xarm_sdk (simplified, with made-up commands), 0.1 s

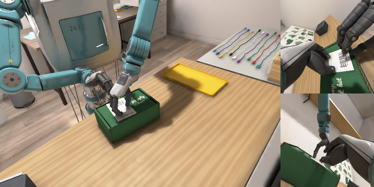R 419 -45 114, 88 13 -46, 47 -2 88, 16, tips 16 31 124, 21 62 125, 4 62 125. L 504 -46 91, 0 -1 -100, -34 94 -1, 33, tips 16 -21 124, 21 -67 125, 4 -70 124. Base. Camera 989 -256 537, -69 41 -60, 56 82 -8
right.set_servo_cartesian([419.3, -44.7, 114.1, 117.7, -4.4, 96.4])
right.set_gripper_position(139)
right.move_thumb(15.6, 31.4, 124.2)
right.move_index(20.9, 62.5, 125.1)
right.move_middle(4.1, 61.8, 125.1)
left.set_servo_cartesian([503.6, -46.4, 90.5, -179.6, 0.1, -159.8])
left.set_gripper_position(291)
left.move_thumb(15.9, -20.6, 124.1)
left.move_index(21.2, -67.5, 124.8)
left.move_middle(4.4, -69.6, 124.4)
base.move(0.0, 0.0, 0.0)

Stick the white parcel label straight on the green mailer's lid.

right.set_servo_cartesian([421.8, -44.9, 113.0, 117.8, -4.5, 96.4])
right.set_gripper_position(135)
right.move_thumb(15.5, 31.5, 124.4)
right.move_middle(4.1, 61.1, 125.0)
left.set_servo_cartesian([502.5, -44.8, 79.1, -179.9, -0.1, -160.0])
left.set_gripper_position(304)
left.move_thumb(15.0, -21.9, 124.2)
left.move_index(21.2, -70.2, 125.4)
left.move_middle(4.4, -71.1, 125.2)
base.move(0.1, 0.1, 0.0)
